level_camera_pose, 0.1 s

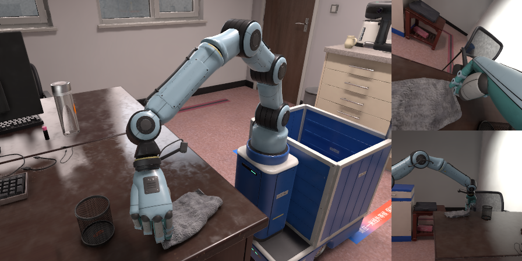R -80 519 467, 1 100 1, 24 0 -97, 0, tips 17 49 148, 29 59 149, 7 57 149, -12 51 67, -26 49 61. Camera 558, 0 45 89, 100 0 0
R480630367501600501524500403000t500500500i500500500m500500500r500500500l500500500

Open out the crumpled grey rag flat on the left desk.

R478631363500600500523500403000t503517494i496491496m500493496l501499500
